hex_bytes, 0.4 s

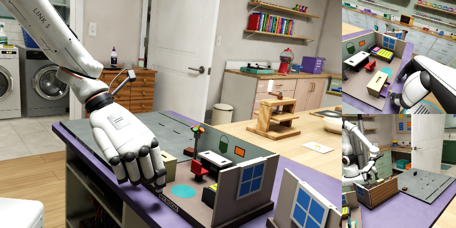R -22 329 621, 28 93 22, 62 0 -78, 34, tips 21 28 176, 22 105 178, 9 62 106, -14 58 93, -30 56 84. Base. Camera 378, 2 26 96, 100 -10 0

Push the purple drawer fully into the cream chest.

8C9851854800800800C0A800800800800800800800800800800800800800800800800800800
